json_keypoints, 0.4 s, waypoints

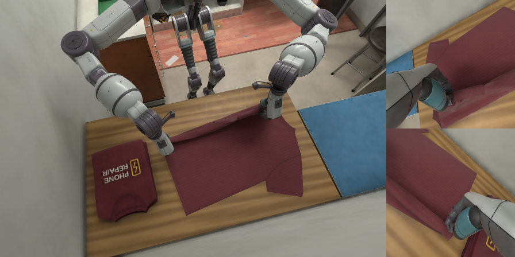R 663 -472 870, -45 0 -89, 89 1 -45, 0, tips 21 58 149, 32 66 153, 6 66 153. L 717 8 949, -46 1 -89, -89 0 46, 0, tips 19 -54 151, 28 -70 155, 6 -69 154. Base. Camera 1040 -431 1801, -39 11 -92, 38 92 -5
{"right": {"points": [717.6, -472.8, 976.8, 654.3, -472.5, 874.3, 672.2, -472.3, 865.3], "thumb": [20.6, 57.8, 149.4], "index": [31.7, 66.0, 153.5], "middle": [5.9, 66.2, 153.2]}, "left": {"points": [772.9, 7.7, 1055.4, 708.4, 8.5, 953.7, 726.2, 8.5, 944.4], "thumb": [18.9, -53.6, 151.0], "index": [28.3, -70.1, 155.2], "middle": [6.0, -68.5, 154.2]}, "base": [0.0, 0.0, 0.000]}

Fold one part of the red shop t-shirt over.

{"right": {"points": [739.1, -472.7, 963.3, 668.9, -472.3, 865.5, 686.1, -472.2, 855.2], "thumb": [26.1, 82.6, 136.6], "index": [28.5, 46.6, 144.1], "middle": [6.9, 58.4, 148.5]}, "left": {"points": [811.9, 7.8, 1024.4, 747.7, 8.7, 922.6, 765.5, 8.7, 913.4], "thumb": [25.9, -83.6, 136.6], "index": [28.9, -45.0, 144.2], "middle": [6.8, -56.7, 148.6]}, "base": [0.0, 0.2, 0.000]}
